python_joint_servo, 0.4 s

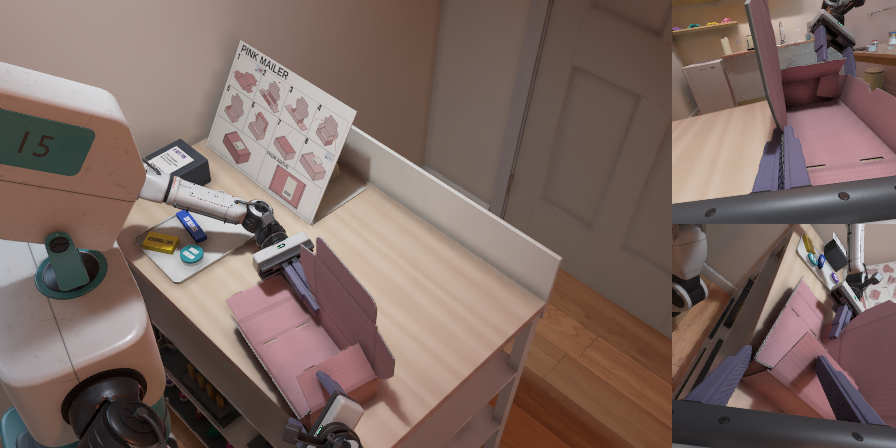R joints 51 77 -78 119 -55 35 -119, 372 -142 83, 14 81 -56, 75 29 60, 89. L joints 50 43 -77 72 -22 54 -111, 499 67 53, 7 -97 -21, -100 -7 -1, 3. Torso joints 358. Base. Camera 63 -796 1274, 34 61 -71, 87 -49 0
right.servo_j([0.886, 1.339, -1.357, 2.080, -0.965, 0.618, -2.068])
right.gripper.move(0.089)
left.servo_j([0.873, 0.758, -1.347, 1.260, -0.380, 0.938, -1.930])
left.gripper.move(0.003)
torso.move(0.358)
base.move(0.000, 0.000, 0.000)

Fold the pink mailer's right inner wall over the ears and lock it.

right.servo_j([0.960, 1.259, -1.339, 2.001, -1.006, 0.773, -2.034])
right.gripper.move(0.066)
left.servo_j([0.868, 0.757, -1.343, 1.265, -0.377, 0.930, -1.936])
left.gripper.move(0.000)
